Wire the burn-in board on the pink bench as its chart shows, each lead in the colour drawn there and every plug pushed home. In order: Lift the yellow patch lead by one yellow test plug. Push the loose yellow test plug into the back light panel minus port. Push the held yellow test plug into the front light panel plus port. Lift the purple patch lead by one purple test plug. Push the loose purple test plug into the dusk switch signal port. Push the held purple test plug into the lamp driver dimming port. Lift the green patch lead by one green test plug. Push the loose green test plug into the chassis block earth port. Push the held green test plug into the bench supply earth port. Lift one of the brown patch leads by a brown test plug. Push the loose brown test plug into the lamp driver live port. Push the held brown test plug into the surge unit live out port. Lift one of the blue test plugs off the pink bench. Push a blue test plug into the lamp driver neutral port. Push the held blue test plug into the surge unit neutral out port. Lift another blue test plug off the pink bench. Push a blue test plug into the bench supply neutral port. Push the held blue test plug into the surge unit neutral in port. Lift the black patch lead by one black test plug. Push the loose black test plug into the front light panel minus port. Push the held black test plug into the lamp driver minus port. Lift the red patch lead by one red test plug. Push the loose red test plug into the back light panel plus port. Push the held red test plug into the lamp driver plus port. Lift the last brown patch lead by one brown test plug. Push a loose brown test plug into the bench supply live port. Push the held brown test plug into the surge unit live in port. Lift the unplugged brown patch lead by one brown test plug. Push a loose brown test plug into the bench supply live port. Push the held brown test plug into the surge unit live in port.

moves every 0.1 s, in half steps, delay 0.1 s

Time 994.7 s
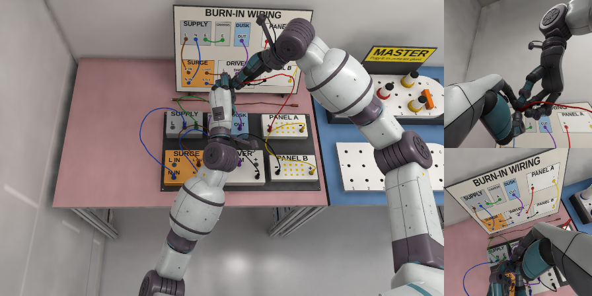C565 R532721407431565467536570562002t521546653i534565655m509571654e644707340 L525723407523540589536581454000t526456634i528430635m509444578e476777254

hold
Rm500495498 Lt500501499i500499500
Li500498500
Lt500505500i500494500m500500501
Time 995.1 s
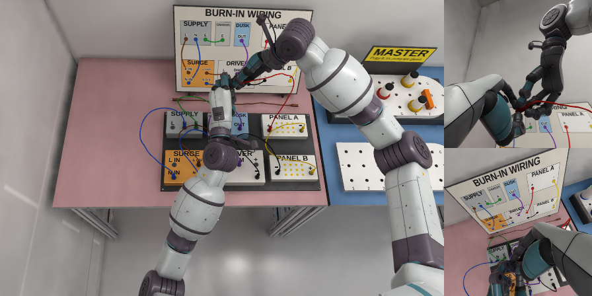C565 R532721407431565467536570562001t521546653i534565655m509571654e644707340 L525723407523540589536581454001t526458634i528429635m509444578e476777254

Lt499509501i499489500m500501506
Lt499507500i498488501m500502509
Lt499502500i498490502m500502509
Lt499499499i498496501m500500507
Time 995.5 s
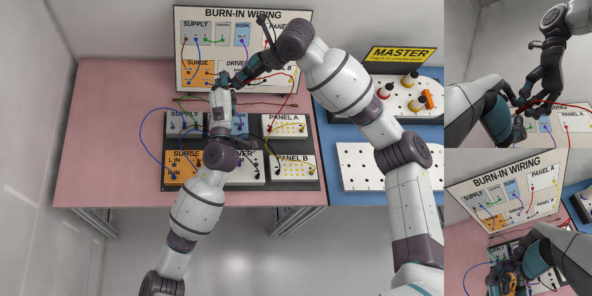C565 R532721406431565467536570562000t522546653i533563654m509570654e644707340 L525723407523540589536581454013t525465634i527418635m509446586e476777254

Li499502500m500500505
Li500504500
Lm500500502
hold
